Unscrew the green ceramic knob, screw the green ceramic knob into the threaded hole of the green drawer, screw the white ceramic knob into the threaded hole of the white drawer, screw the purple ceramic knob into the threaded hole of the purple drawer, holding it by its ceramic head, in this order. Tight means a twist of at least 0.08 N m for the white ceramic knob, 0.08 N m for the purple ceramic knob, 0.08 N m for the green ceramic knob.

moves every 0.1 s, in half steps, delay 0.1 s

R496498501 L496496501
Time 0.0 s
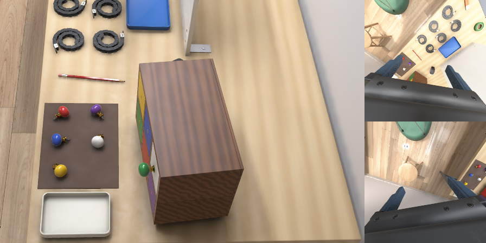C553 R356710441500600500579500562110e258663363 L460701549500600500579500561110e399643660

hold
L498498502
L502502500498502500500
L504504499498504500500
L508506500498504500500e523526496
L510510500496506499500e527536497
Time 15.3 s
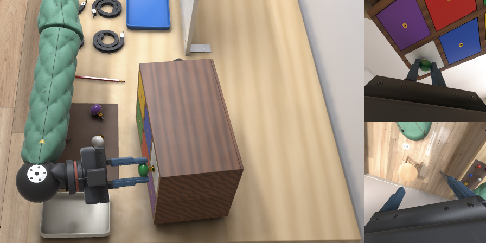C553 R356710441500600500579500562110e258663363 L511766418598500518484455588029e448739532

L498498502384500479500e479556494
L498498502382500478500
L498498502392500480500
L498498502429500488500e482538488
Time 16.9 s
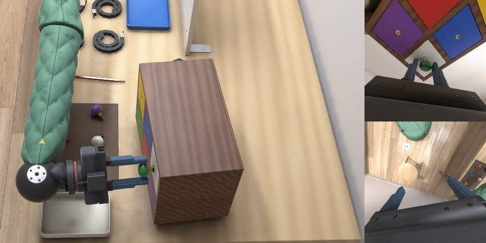C553 R356710441500600500579500562110e258663363 L511766418598500518493408538036e450730530

L496496501616498521500
L496494499616500521500
L496496499618500524500e497454465
L496494499614500523500
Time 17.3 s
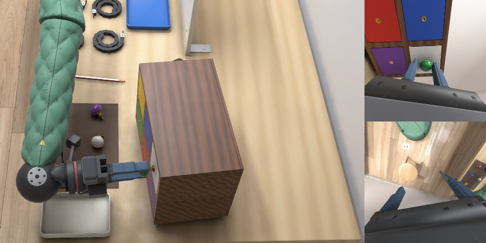C553 R356710441500600500579500562110e258663363 L511766418598500518508411455036e452718526

L496494499616500521500e492454458
L498496502618498522500
L498494500616498521500
L496496499616500523500e487458454
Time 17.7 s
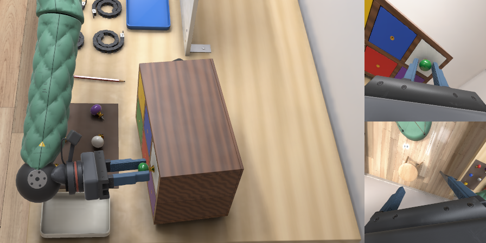C553 R356710441500600500579500562110e258662363 L511766418598500518518479404036e451707521

L496494501612500522500
L496494501587500515500
L496494499559500512490
L498496502512500502500e491504474
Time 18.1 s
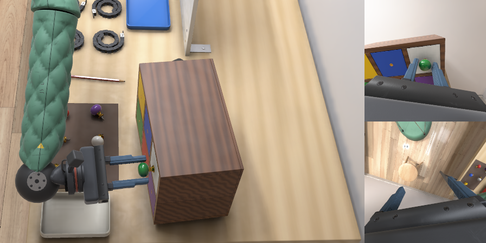C553 R356710441500600500579500562110e258663363 L511766418598500518516543411036e449698516

L498496502467500493500
L498498502425500487500
L498498502398500482500
L498498502386500479500e502566513
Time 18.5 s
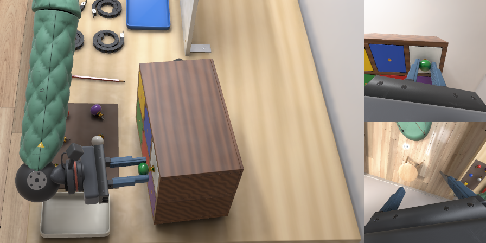C553 R356710441500600500579500562110e258663363 L511766418598500518518497402028e451704520

L498498502382500478500
L498498500378500478500
L498498500380500478500e495568505
L498498500380500478500
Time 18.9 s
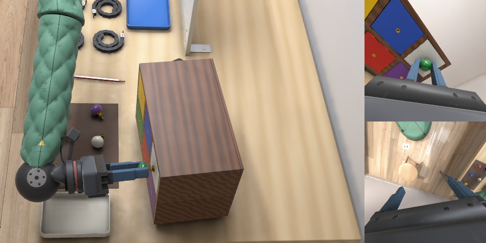C553 R356710441500600500579500562110e258663363 L511766418598500518511422438028e451716525

L498498500380500478500
L498498498380500478500e489564504
L498496498382500478500
L498496498382502478500
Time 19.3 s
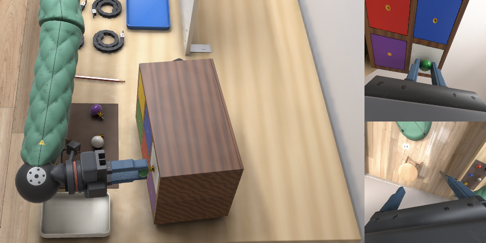C553 R356710441500600500579500562110e258663363 L511766418598500519496402520028e451728529

L500496498380502478500e485560503
L500496500380502478500
L500496500380500478500e480560496
L500496500378500478500
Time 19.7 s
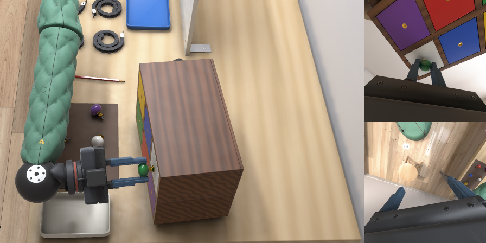C553 R356710441500600500579500562110e258663363 L511766418598500519483453587028e448739532

L500496500380500478500e477562493
L500496500382502476500e478558489
L500496500398502480508
L500496500475502495500
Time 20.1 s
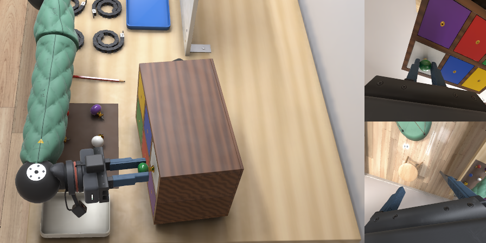C553 R356710441500600500579500562110e258663363 L511766418598500519483534592028e445750533

L500496500563500513500e506474481
L500494500606500519500
L498492502616500521500e513448478
L496494501618500522500e509450475
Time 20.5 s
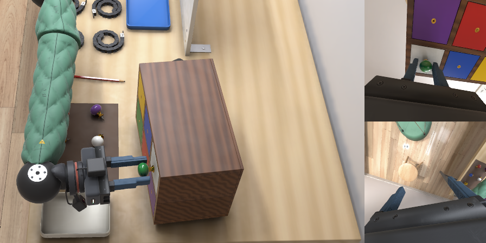C553 R356710441500600500579500562110e258663363 L512766418598500518482472594036e448742532

L496492501618500522500
L496496501618500524500e506454471
L498496500618498524500
L498494500616498521500e501452464
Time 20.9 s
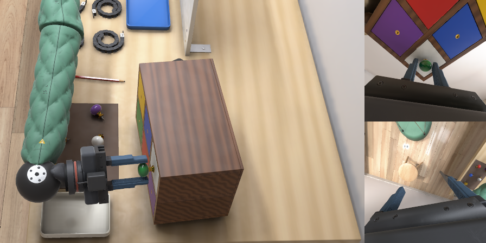C553 R356710441500600500579500562110e258663363 L511766418598500518493408539036e450730530

L496496499618500522500
L496494501618500524500
L496496501618500524500e497454463
L496494499618500522500
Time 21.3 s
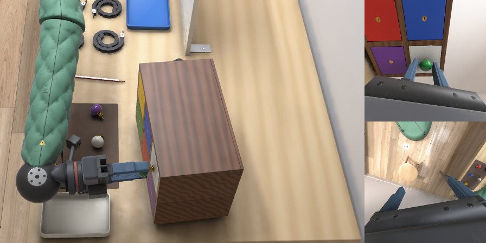C553 R356710441500600500579500562110e258663363 L511766418598500518508411455036e451718526

L496494499616500521500
L496496501616498523500e490456457
L498496502616498523500
L496494499618500522500
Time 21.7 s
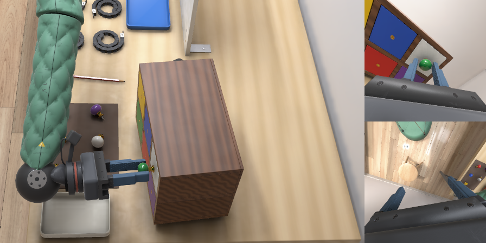C553 R356710441500600500579500562110e258662363 L511766417598500518518479404036e451707521

L496496501612500520500e485460454
L496494501586500517500
L496494499557500511489
L498496502512500502500
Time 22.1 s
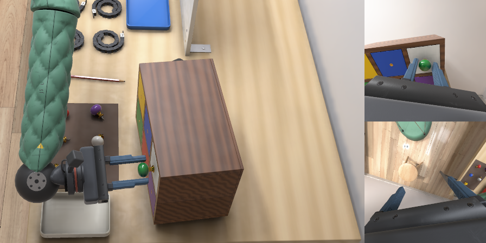C553 R356710441500600500579500562110e258662363 L511766418598500518517540410036e450699516

L498496502469500494500
Re501512496 L498498502427500487500e500546502
L498498502398500482500
L498498502382500478500
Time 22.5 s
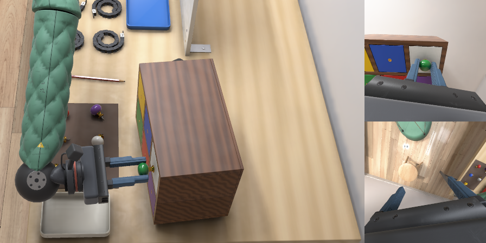C553 R356710441500600500579500562110e258663363 L511766418598500518518499402029e451704519

L498498500378500478500e500572512
L498498500380500478500
L498498500380500478500e495566505
L498498500378500478500
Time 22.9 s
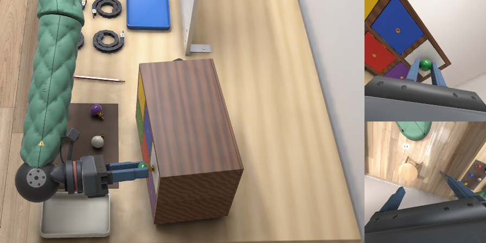C553 R356710441500600500579500562110e258663363 L511766418598500518511421439029e451716525

L500496500382500478500e491564504
L500496500380500478500
L500496498380500478500e487564502
L500496498380502478500
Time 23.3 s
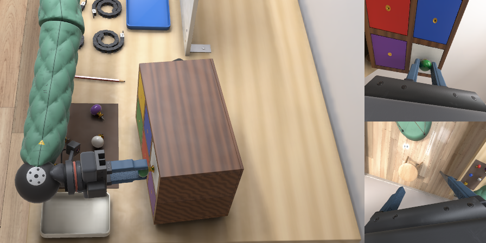C553 R356710441500600500579500562110e258663363 L511766418598500519496402520029e451728529

L500496498380502478500e485558501
L500496500382502478500
L500496500380500478500
L500496500382500478500e479560494
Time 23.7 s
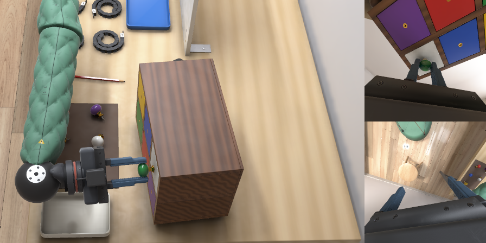C553 R356710441500600500579500562110e258663363 L511766418598500519485444582029e449736531

L500496500380500478500
L500496500382502476500e477558491
L500496500388502478500
L500496500427500485500
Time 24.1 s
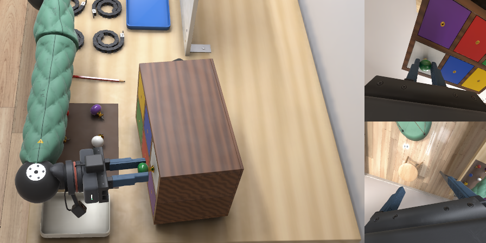C553 R356710441500600500579500562110e258663363 L511766418598500518483536592029e445751533

hold
L500496500494500499500
hold
L500496500506502501510
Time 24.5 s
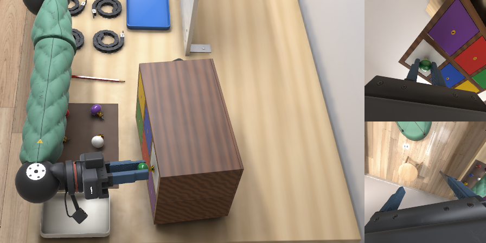C553 R356710441500600500579500562110e258663363 L511766418598500519483548586029e444753533

L500496500547502509507e505478485
L500496500590500518500
L500494502612500520500e514450480
L498494502616500521500
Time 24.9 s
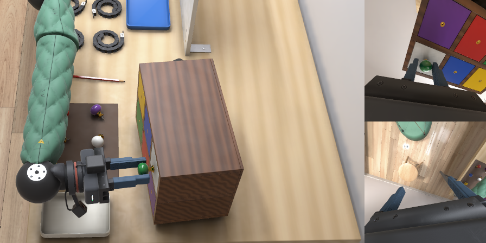C553 R356710441500600500579500562110e258663363 L511766417598500518482494598036e447745533

L498492502616500521500e511450476
L496494501618500524500e508452471
L496494501618500522500
L496496499618500522500e504452472
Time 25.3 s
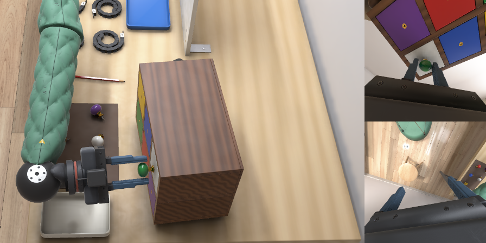C553 R356710441500600500579500562110e258663363 L511766418598500518489419558036e450733531

L498496500616500521500
L498494502616498521500e500452467
L496496501616498523500
L496494499618498524500e496452460
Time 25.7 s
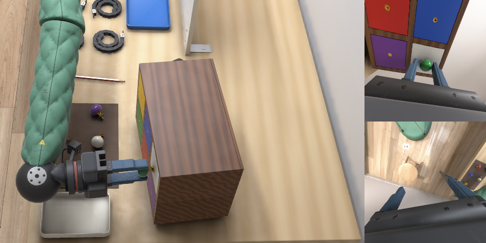C553 R356710441500600500579500562110e258663363 L511766418598500518504403475036e451722527

L496494499616500521500
L496494501618500522500
L496496501616500523500e491456462
L496496499616500521500
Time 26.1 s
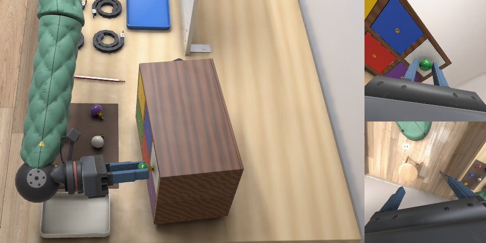C553 R356710441500600500579500562110e258663363 L511766418598500518516458411036e451710523

L496494499616500521500e485452450
L496496501614500521500
L498492502588500518500
L498496502555498511490
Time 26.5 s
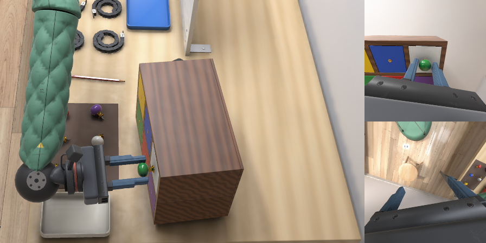C553 R356710441500600500579500562110e258663363 L511766417598500517516535408036e450699517

L498496502512498502500
L496498501469500494500
L496498501425500487500e501548504
L496498501396500481500
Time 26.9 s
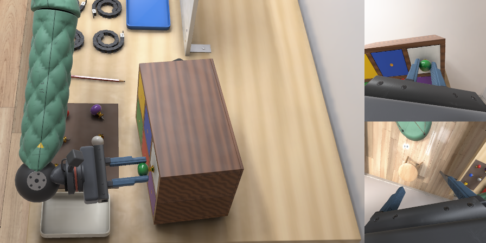C553 R356710441500600500579500562110e258663363 L511766418598500518518518403028e450701518

L496498501384500479500e502566513
L498498500378500478500
L498498500380500478500e497568505
L498498500382500478500
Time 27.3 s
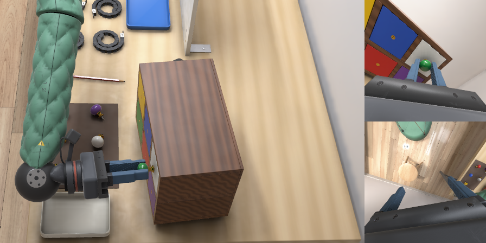C553 R356710441500600500579500562110e258663363 L511766418598500518514437423028e451713524

L498496500380500478500
L498496500380500478500e491566502
L498496498380500478500
L498496498378502478500e487564502
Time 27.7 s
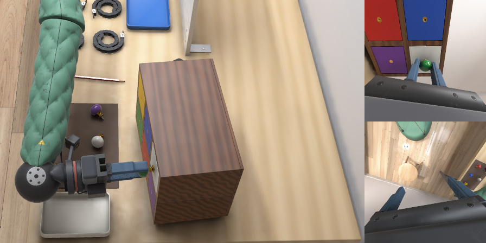C553 R356710441500600500579500562110e258663363 L511766418598500519500400499028e451725528

L498496500380502478500
L498494500382500478500e484562499
L498494500382500478500
L498494500380500478500e481562494
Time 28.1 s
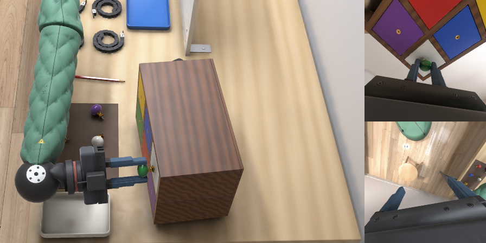C553 R356710441500600500579500562110e258663363 L511766418598500518486436576028e449737531

L498494500382500476500
L498494502382500476500e479556494
L498496502382500478500
L498496502400500482508e478550489
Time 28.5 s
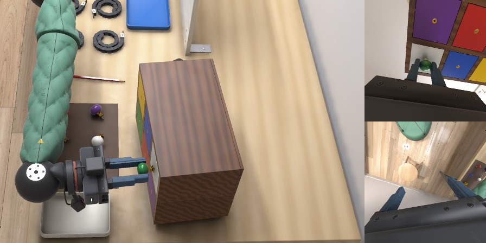C553 R356710441500600500579500562110e258663363 L511766418598500518482519596028e446748533

L498496502480500496500
L498496500565500511500e505472483
L498496500609500518500
L498494502618500522500e513448478
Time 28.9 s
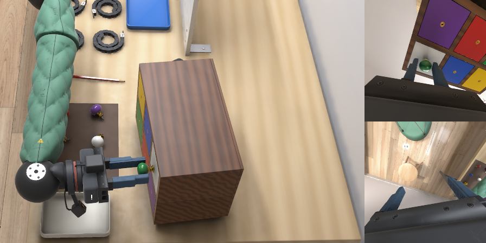C553 R356710441500600500579500562110e258663363 L511766418598500518482495598036e447745533

L498496502620500524500
L498492502620500522500
L496496501616500521500e506454471
L498494500614500521500
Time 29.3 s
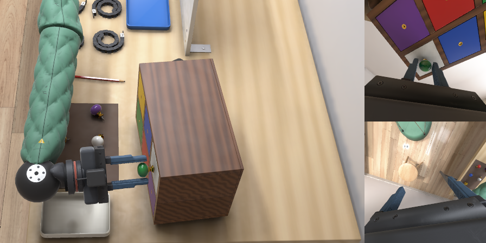C553 R356710441500600500579500562110e258663363 L511766418598500518489419558036e450734531

L498494500618498522500e501450464
L496496501616498521500
L496494499616500523500
L496498499616500523500e497454463
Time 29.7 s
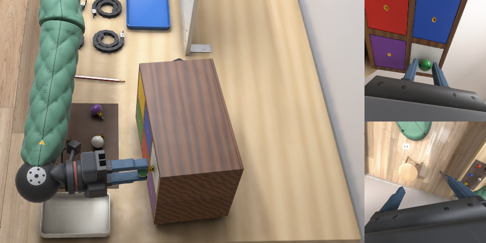C553 R356710441500600500579500562110e258663363 L511766418598500518504403475036e451722528

L496494499616500521500
L496494501618500522500
L498496502618498522500e490452459
L498496502616498521500
